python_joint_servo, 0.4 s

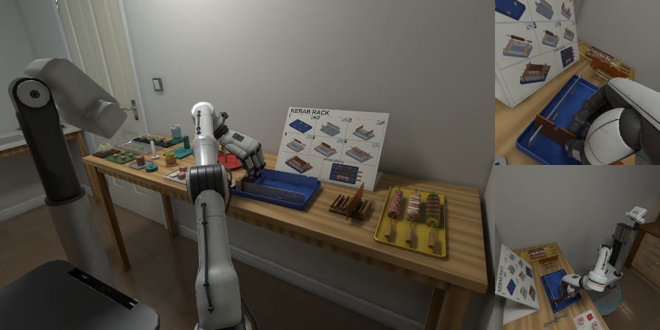R joints -38 39 44 -94 137 66, 668 264 69, 24 -5 -97, 8 -100 7, 8, tips 21 52 176, 30 81 178, 6 82 178, -18 82 172, -39 85 155. Torso joints 228. Base. Camera -237 -270 529, 79 49 -38, 50 -86 -7
arm.servo_j([-0.666, 0.680, 0.762, -1.647, 2.394, 1.161])
arm.gripper.move(0.008)
arm.move_thumb(0.021, 0.052, 0.176)
arm.move_index(0.030, 0.081, 0.178)
arm.move_middle(0.006, 0.082, 0.178)
arm.move_ring(-0.018, 0.082, 0.172)
arm.move_little(-0.039, 0.085, 0.155)
torso.move(0.228)
base.move(0.000, 0.000, 0.000)

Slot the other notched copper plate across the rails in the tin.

arm.servo_j([-0.598, 0.565, 0.836, -1.647, 2.370, 1.106])
arm.gripper.move(0.009)
arm.move_index(0.030, 0.082, 0.178)
arm.move_ring(-0.018, 0.082, 0.173)
